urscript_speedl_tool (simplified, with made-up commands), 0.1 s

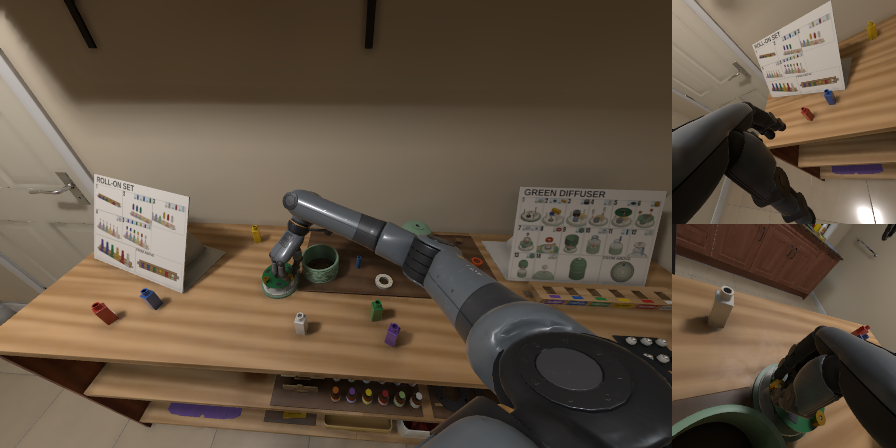R -138 550 455, 1 100 -1, -71 0 -70, 9, tips 17 34 124, 25 62 125, 6 58 125, -13 40 65. L -548 320 72, -1 100 -1, 43 -1 -90, 96, tips 17 13 122, 29 -106 123, 6 -107 125, -18 -107 121. Base. Head -25 38. Camera 612, 0 62 79, 100 0 0

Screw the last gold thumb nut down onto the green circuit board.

right: speedl(in_tool([0.002, -0.001, 0.008, 0.05, 0.06, 1.92]), a=5)
right: rq_move(255)
right: set_thumb([0.000, 0.000, 0.000])
right: set_index([0.000, 0.000, 0.000])
right: set_middle([0.000, 0.000, 0.000])
right: set_ring([0.000, 0.000, -0.013])
left: speedl(in_tool([0.000, 0.000, 0.000, 0.00, 0.00, 0.00]), a=5)
left: rq_move(0)
left: set_thumb([0.000, 0.000, 0.000])
left: set_index([0.000, 0.000, 0.000])
left: set_middle([0.000, 0.000, 0.000])
left: set_ring([0.000, 0.000, 0.000])
set_base([0.000, 0.000, 0.00])
set_head([0.00, 0.00])
